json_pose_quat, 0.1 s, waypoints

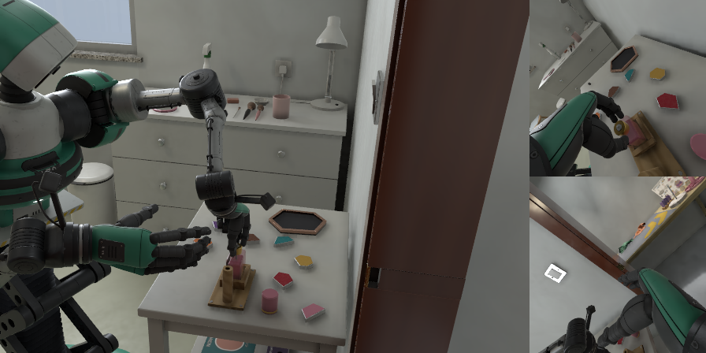R 583 -93 301, 10 99 -8, 99 -10 -5, 96, tips 15 -12 123, 21 106 124, 4 106 125, -13 107 122, -28 104 102. L 527 174 99, -1 0 -100, 27 -96 0, 31, tips 15 -24 124, 24 -69 125, 6 -70 126, -10 -40 66, -22 -39 59. Camera 1058 -648 708, -45 79 -41, 86 51 4
{"right": {"position": [0.583, -0.093, 0.301], "rotation": [0.470, -0.557, -0.478, -0.491], "gripper": 0.096, "thumb": [0.015, -0.012, 0.123], "index": [0.021, 0.106, 0.124], "middle": [0.004, 0.106, 0.125], "ring": [-0.013, 0.107, 0.122], "little": [-0.028, 0.104, 0.102]}, "left": {"position": [0.527, 0.174, 0.099], "rotation": [0.001, 0.990, 0.138, -0.005], "gripper": 0.031, "thumb": [0.015, -0.024, 0.124], "index": [0.024, -0.069, 0.125], "middle": [0.006, -0.070, 0.126], "ring": [-0.010, -0.040, 0.066], "little": [-0.022, -0.039, 0.059]}}

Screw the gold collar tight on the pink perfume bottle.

{"left": {"position": [0.527, 0.173, 0.098], "rotation": [0.001, 0.991, 0.137, -0.005], "gripper": 0.024, "thumb": [0.015, -0.028, 0.124], "index": [0.024, -0.065, 0.125], "middle": [0.007, -0.064, 0.125], "ring": [-0.010, -0.040, 0.065], "little": [-0.022, -0.040, 0.059]}}
